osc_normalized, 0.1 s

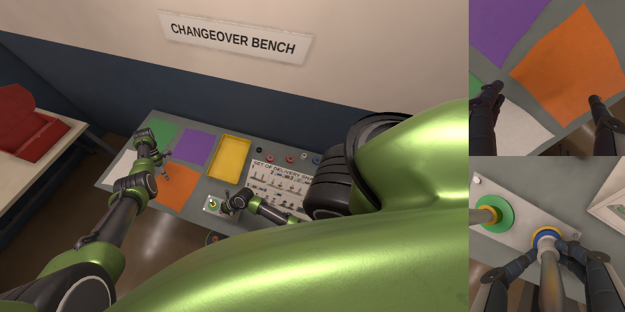R 232 -57 63, 1 -2 -100, -10 -99 2, 23, tips 0 -20 144, 12 20 146, -12 20 146. L 599 221 124, 0 0 -100, -100 0 0, 126, tips 0 75 145, 12 -74 147, -12 -74 147. Base. Head -22 62. Camera 92 -24 981, 43 -17 -88, -37 -93 0

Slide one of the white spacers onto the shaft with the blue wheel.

[0.000, 0.000, 0.000, 0.000, 0.000, 0.000, 0.58, 0.000, -0.009, 0.000, 0.000, 0.009, 0.000, 0.000, 0.009, 0.000, 0.000, 0.000, 0.000, 0.000, 0.000, 0.000, -1.00, 0.000, 0.000, 0.000, 0.000, 0.000, 0.000, 0.000, 0.000, 0.000, 0.000, 0.000, 0.000, 0.000, 0.000]
